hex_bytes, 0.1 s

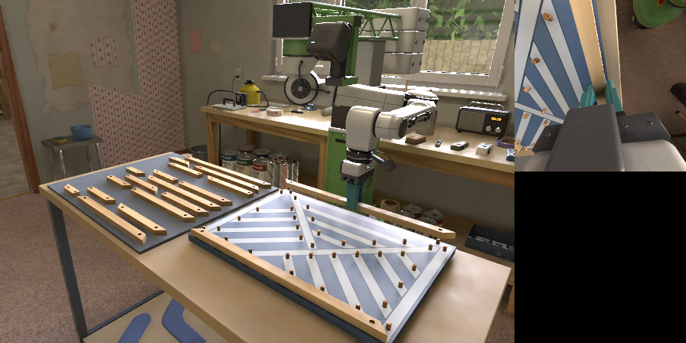R 269 409 864, 0 100 0, 67 0 74, 21. Base. Camera 468, 0 35 94, 100 0 0

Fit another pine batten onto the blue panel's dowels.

800800819800800800FF0800800800
